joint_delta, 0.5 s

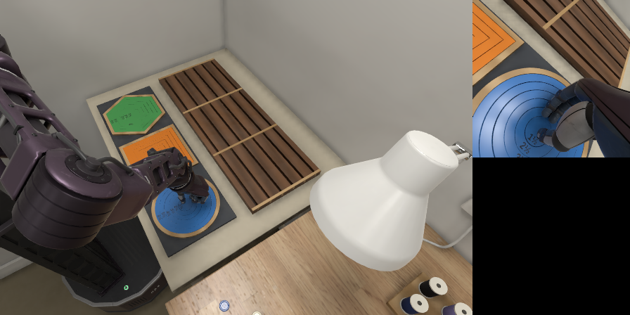R joints 74 96 -127 121 39 -38 67, 238 -380 893, -36 11 -93, 89 -25 -38, 14, tips 13 26 104, 20 53 105, 5 53 105, -8 34 55, -18 33 50. Torso joints 790. Base. Camera 78 -711 1567, 42 40 -82, 68 -73 -1

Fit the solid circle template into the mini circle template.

R522489551521544443482523t500484500i500515500m500515500r500500500l500500500
